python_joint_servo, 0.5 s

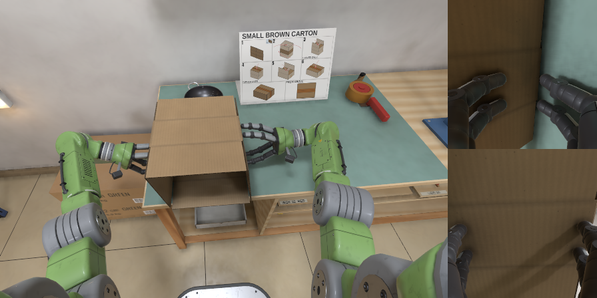R joints 19 12 59 9 131 -138 -50, 554 -112 837, -1 99 -13, 1 13 99, 126, tips 18 -75 146, 18 74 147, -18 74 147, -18 -74 146. L joints 25 13 51 24 114 -141 -48, 551 187 774, 2 -88 -47, -1 47 -88, 39, tips 18 28 146, 18 -27 146, -18 -28 146, -18 27 146. Torso joints 556. Base. Head -4 52. Camera 109 -6 1396, 61 -4 -79, -7 -100 0
right.servo_j([0.331, 0.217, 1.027, 0.157, 2.288, -2.403, -0.877])
right.gripper.move(0.126)
right.move_thumb(0.018, -0.075, 0.146)
right.move_index(0.018, 0.074, 0.147)
right.move_middle(-0.018, 0.074, 0.147)
right.move_ring(-0.018, -0.074, 0.146)
left.servo_j([0.428, 0.226, 0.893, 0.426, 1.995, -2.462, -0.844])
left.gripper.move(0.039)
left.move_thumb(0.018, 0.028, 0.146)
left.move_index(0.018, -0.027, 0.146)
left.move_middle(-0.018, -0.028, 0.146)
left.move_ring(-0.018, 0.027, 0.146)
torso.move(0.556)
base.move(0.000, 0.000, 0.000)
head.move(-0.068, 0.905)

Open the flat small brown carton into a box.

right.servo_j([0.351, 0.326, 0.887, 0.075, 2.437, -2.481, -0.902])
right.move_thumb(0.018, -0.074, 0.147)
right.move_ring(-0.018, -0.074, 0.147)
left.servo_j([0.410, 0.202, 0.908, 0.444, 1.989, -2.444, -0.839])
left.gripper.move(0.041)
left.move_index(0.018, -0.029, 0.147)
left.move_middle(-0.018, -0.028, 0.147)
left.move_ring(-0.018, 0.028, 0.147)
